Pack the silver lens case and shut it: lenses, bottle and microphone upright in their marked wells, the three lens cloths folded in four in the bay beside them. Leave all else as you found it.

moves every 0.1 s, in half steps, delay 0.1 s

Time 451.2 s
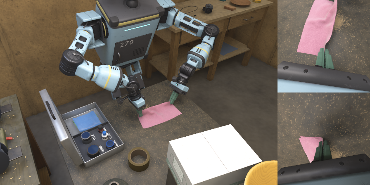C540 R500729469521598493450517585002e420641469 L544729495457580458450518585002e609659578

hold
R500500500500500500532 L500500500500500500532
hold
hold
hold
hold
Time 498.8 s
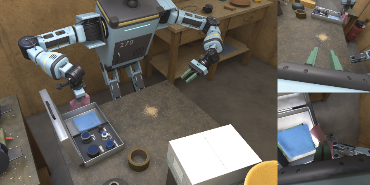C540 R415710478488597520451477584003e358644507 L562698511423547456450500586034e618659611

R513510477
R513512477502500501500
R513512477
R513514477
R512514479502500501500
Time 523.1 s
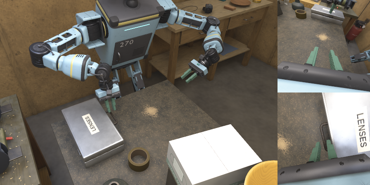C540 R463707457513597478414500449019e381639483 L562698511423547456450499586034e618659611

R503460513500500500540
R505452517500500500535
R508446522e503478500
R510442526502500501500
R514440530
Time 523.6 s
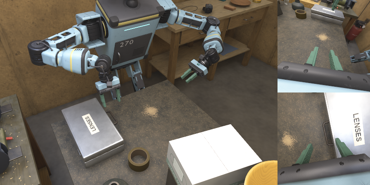C540 R464696461514596477414500449070e381636483 L562698511423547456450499587034e618659611

R518444532
R519452534
R522458530
R518468525
R513478519
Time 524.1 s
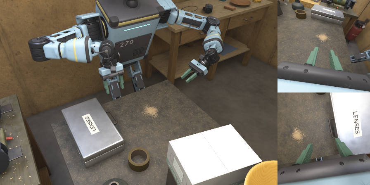C540 R469681469513597478414500449070e385631481 L562698511423547456450500587034e618659611

R508488509
hold
hold
hold
hold
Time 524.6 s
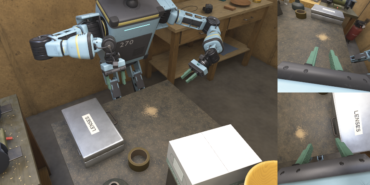C540 R470678472513597478414500449070e387629480 L562698511423547456450499586034e618659611

hold
hold
hold
hold
hold
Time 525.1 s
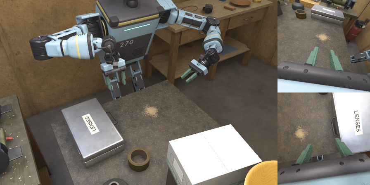C540 R470678472513597478414500449070e387629480 L562698511423547456450500586034e618659611

done
